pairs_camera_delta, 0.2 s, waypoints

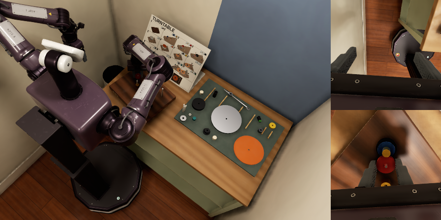R -164 -208 1479, -6 47 88, 99 -5 9, 34. L -493 -313 1381, -6 47 88, 80 55 -24, 110. Base. Camera 1293, 6 -47 -88

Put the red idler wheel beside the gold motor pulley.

R: position x=+0 y=+1 z=+0 rotation rx=-0.1 ry=+0.0 rz=+0.0 grip=+11 | L: position x=+0 y=+0 z=+0 rotation rx=+0.1 ry=+0.0 rz=+0.0 | base forward=+0 left=+0 turn_left=+0.0
